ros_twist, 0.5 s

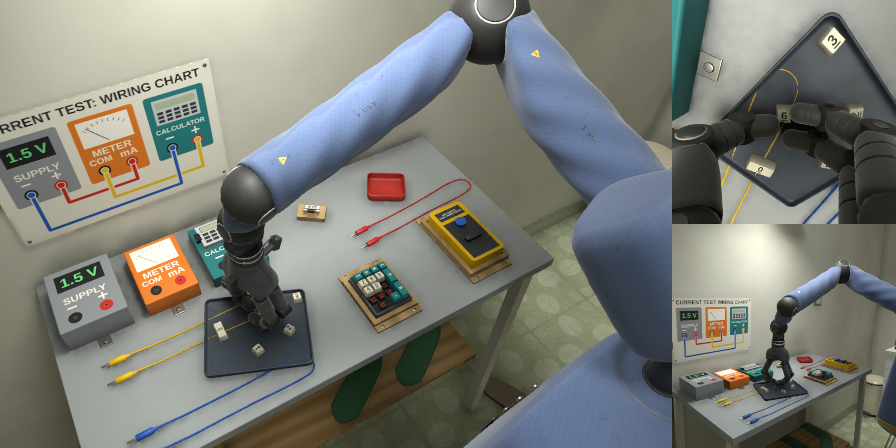R 569 307 15, 1 1 -100, -88 -47 -1, 5, tips 0 -16 159, 15 15 160, -15 9 159. Camera -62 420 954, 62 -28 -74, -40 -92 1

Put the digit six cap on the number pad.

twist: {linear: {x: -0.003, y: -0.010, z: 0.027}, angular: {x: 0.00, y: 0.00, z: 0.03}}
gripper: {position: 0.000}
thumb: {thumb_x: 0.000, thumb_y: 0.000, thumb_z: 0.000}
index: {index_x: 0.000, index_y: 0.000, index_z: 0.000}
middle: {middle_x: 0.000, middle_y: -0.002, middle_z: 0.000}
